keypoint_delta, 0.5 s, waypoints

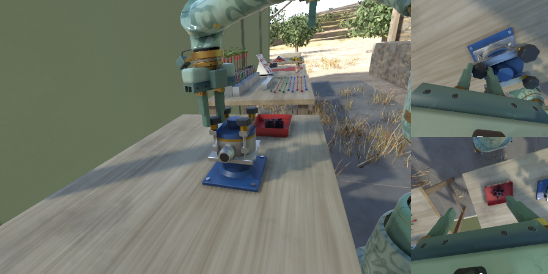R 391 -60 867, 0 100 0, -41 0 -91, 110. L 3 146 487, 0 100 0, 84 0 54, 29. Base. Camera 309, -4 36 93, 99 11 0

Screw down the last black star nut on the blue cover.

R499500500501501499501501499 L500499500475500461524500538 B500500500
